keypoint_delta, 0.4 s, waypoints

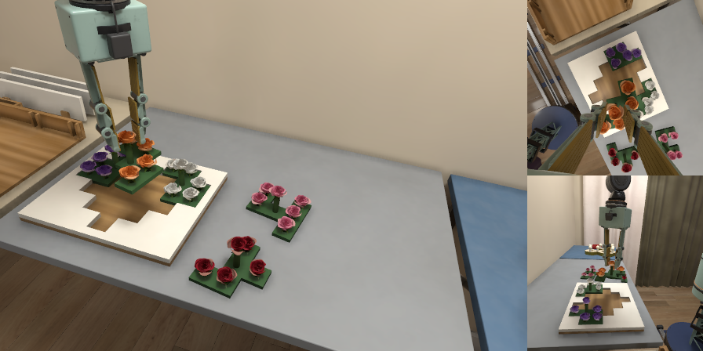R -243 379 620, 2 100 0, 76 -1 65, 39. Base. Camera 589, 5 59 80, 100 -8 0

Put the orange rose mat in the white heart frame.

R422515496506499495485501503
